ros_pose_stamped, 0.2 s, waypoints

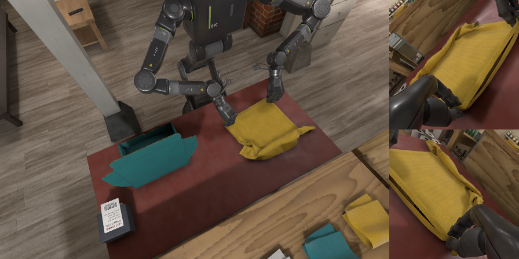R 426 -132 25, 4 2 -100, 94 34 4, 0, tips 15 39 125, 20 52 126, 6 50 127, -13 47 121, -28 49 110. L 411 135 27, 3 -2 -100, -94 35 -4, 0, tips 16 -39 126, 21 -52 126, 7 -51 126, -13 -47 122, -28 -49 109. Base. Camera 852 -498 932, -45 17 -88, 44 90 -5
right_pose: {position: {x: 0.4261, y: -0.1321, z: 0.0251}, orientation: {x: 0.574, y: 0.818, z: 0.018, w: 0.012}}
right_gripper: {position: 0.0000}
right_thumb: {thumb_x: 0.0151, thumb_y: 0.0389, thumb_z: 0.1252}
right_index: {index_x: 0.0203, index_y: 0.0523, index_z: 0.1259}
right_middle: {middle_x: 0.0062, middle_y: 0.0500, middle_z: 0.1268}
right_ring: {ring_x: -0.0126, ring_y: 0.0470, ring_z: 0.1215}
right_little: {little_x: -0.0276, little_y: 0.0489, little_z: 0.1096}
left_pose: {position: {x: 0.4108, y: 0.1349, z: 0.0265}, orientation: {x: -0.570, y: 0.821, z: -0.016, w: 0.010}}
left_gripper: {position: 0.0000}
left_thumb: {thumb_x: 0.0161, thumb_y: -0.0387, thumb_z: 0.1256}
left_index: {index_x: 0.0215, index_y: -0.0524, index_z: 0.1263}
left_middle: {middle_x: 0.0068, middle_y: -0.0507, middle_z: 0.1263}
left_ring: {ring_x: -0.0127, ring_y: -0.0470, ring_z: 0.1217}
left_little: {little_x: -0.0278, little_y: -0.0487, little_z: 0.1094}
base: {forward: 0.0000, left: 0.0000, turn_left: 0.000}

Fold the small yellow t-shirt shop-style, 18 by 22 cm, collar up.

right_pose: {position: {x: 0.4083, y: -0.1344, z: 0.0293}, orientation: {x: 0.570, y: 0.820, z: 0.033, w: 0.023}}
right_thumb: {thumb_x: 0.0198, thumb_y: 0.0763, thumb_z: 0.1054}
right_index: {index_x: 0.0190, index_y: 0.0329, index_z: 0.1165}
right_middle: {middle_x: 0.0048, middle_y: 0.0368, middle_z: 0.1196}
right_ring: {ring_x: -0.0126, ring_y: 0.0473, ring_z: 0.1216}
right_little: {little_x: -0.0275, little_y: 0.0493, little_z: 0.1095}
left_pose: {position: {x: 0.3957, y: 0.1380, z: 0.0296}, orientation: {x: -0.568, y: 0.822, z: -0.034, w: 0.022}}
left_thumb: {thumb_x: 0.0196, thumb_y: -0.0781, thumb_z: 0.1049}
left_index: {index_x: 0.0189, index_y: -0.0311, index_z: 0.1161}
left_middle: {middle_x: 0.0049, middle_y: -0.0390, middle_z: 0.1201}
left_ring: {ring_x: -0.0127, ring_y: -0.0472, ring_z: 0.1217}
left_little: {little_x: -0.0277, little_y: -0.0486, little_z: 0.1094}
base: {forward: 0.0001, left: 0.0001, turn_left: 0.000}
